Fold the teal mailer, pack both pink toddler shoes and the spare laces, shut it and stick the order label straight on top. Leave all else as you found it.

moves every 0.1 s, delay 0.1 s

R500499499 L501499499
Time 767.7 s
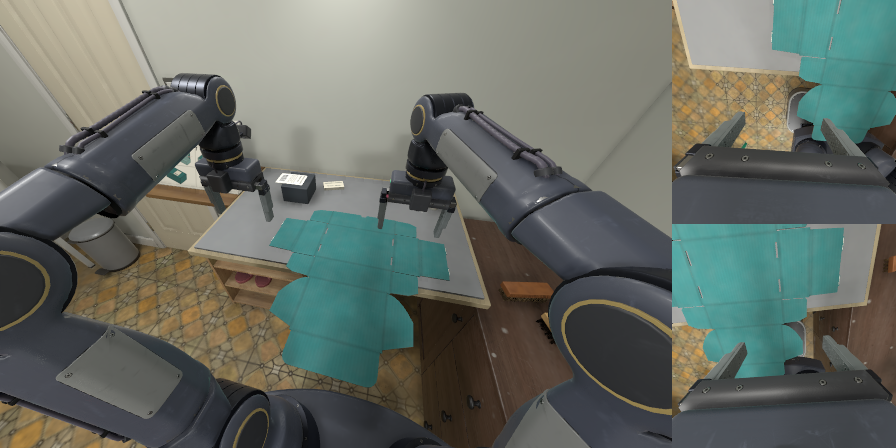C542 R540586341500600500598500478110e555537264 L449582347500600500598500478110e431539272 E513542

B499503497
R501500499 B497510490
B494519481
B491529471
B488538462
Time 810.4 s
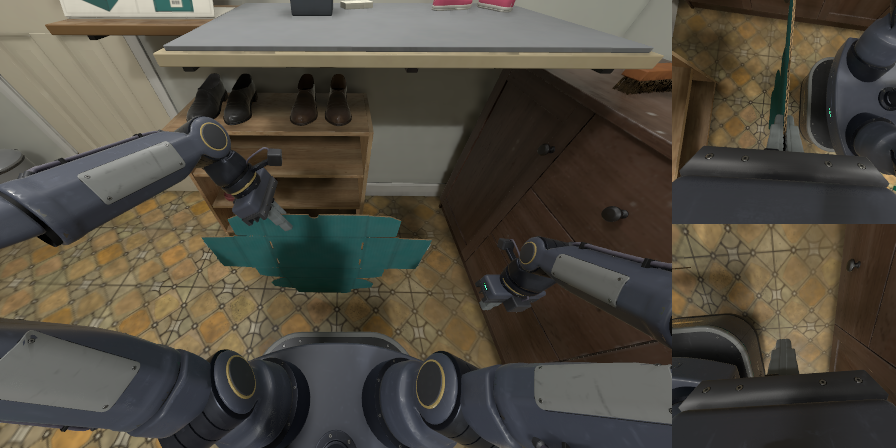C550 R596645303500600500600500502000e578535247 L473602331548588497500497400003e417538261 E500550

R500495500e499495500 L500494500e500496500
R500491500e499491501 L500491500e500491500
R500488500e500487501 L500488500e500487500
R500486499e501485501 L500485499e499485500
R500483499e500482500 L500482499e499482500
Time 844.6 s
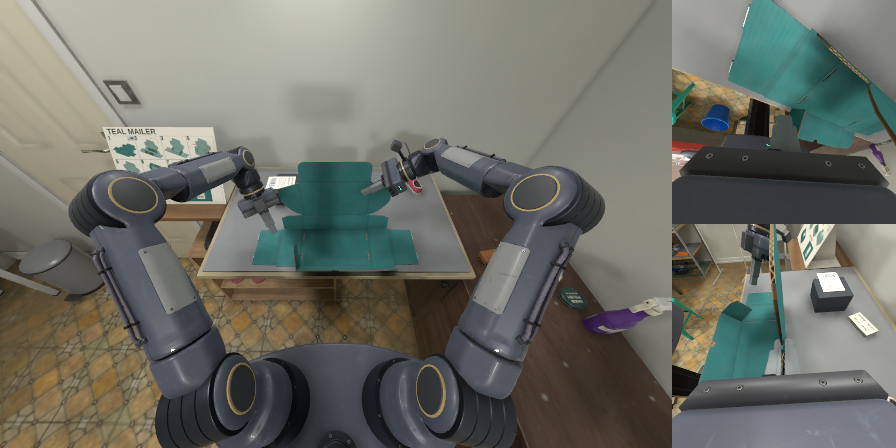C550 R520622384419558500498498600002e583562311 L450644359535585461582492556000e416564309 E500550

L492505520489456494500
L492507523492455493500
L492508526495456492500
L494515536498465492500
L498522545499474493500
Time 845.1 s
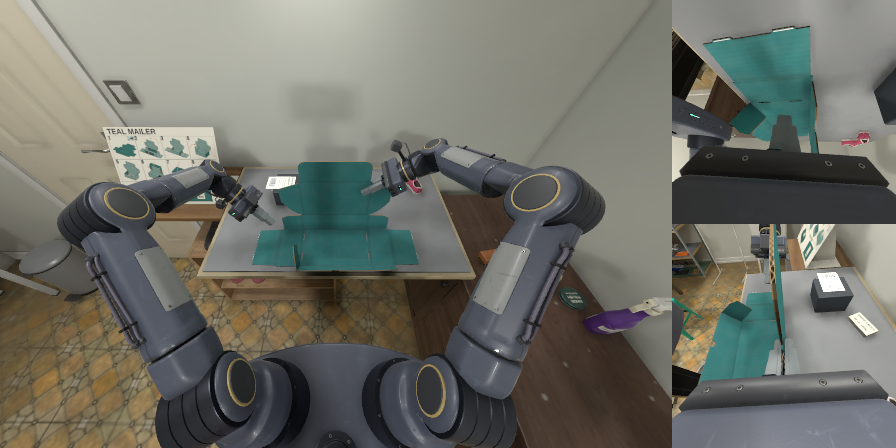C550 R520622384419558500498497600002e583562311 L446647370565574485523500597000e408570308 E500550

L511526544500485494500
L524525533501495496500
L531523518
L528518503501500499500
L517510488
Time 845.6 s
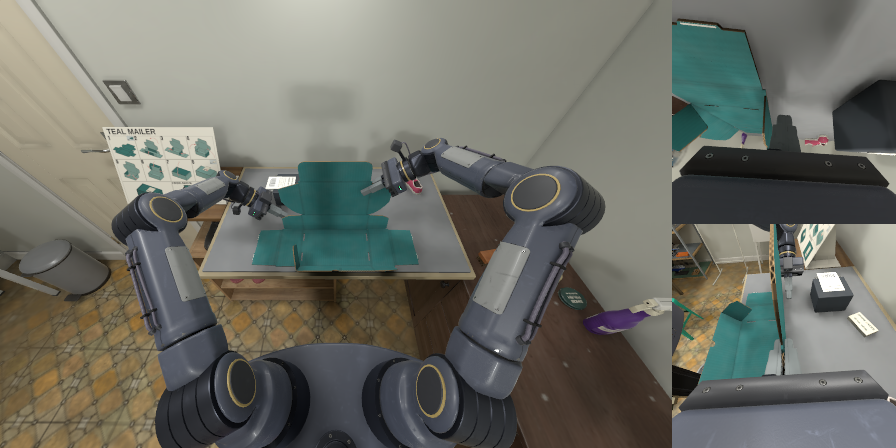C550 R520622384419558500499498600002e583561311 L454661390574567501498501600000e410585318 E500550

L506503477
L505498468501496500500
L512497464501491500500e486472474
L524498469500483502500e493469475
L534498479499476504500
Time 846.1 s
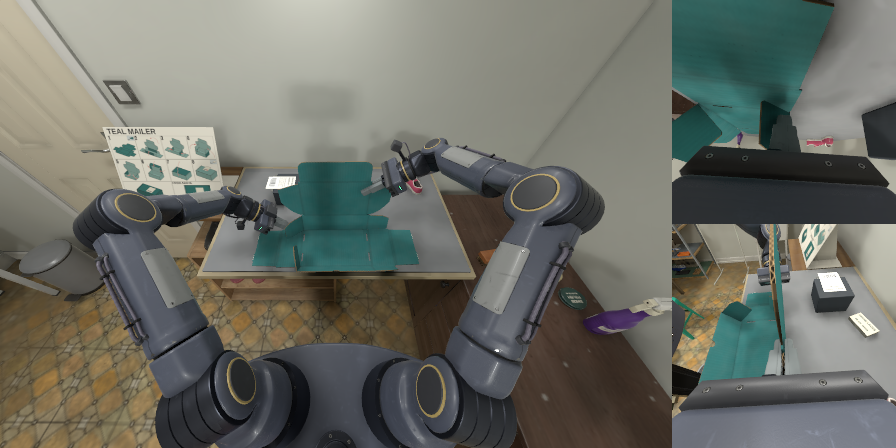C550 R520622384419558499498498600002e583562311 L461662376573567510487499599000e406576311 E500550

L539499493497472506500
L538500506496471507500
L530500514497478506500
L520500516498486505500
L511500512499493503500
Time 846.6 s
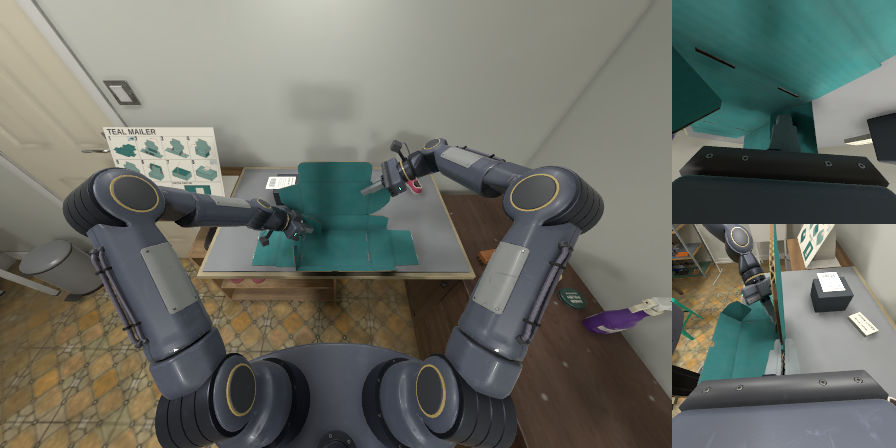C550 R520622384419558500499498600002e582562311 L478663377555575536445500583000e417562308 E500550

L501498502500500501500
L481495487501514498500
L462491476502528496500
L451487475502534495500
L448484479502533495500
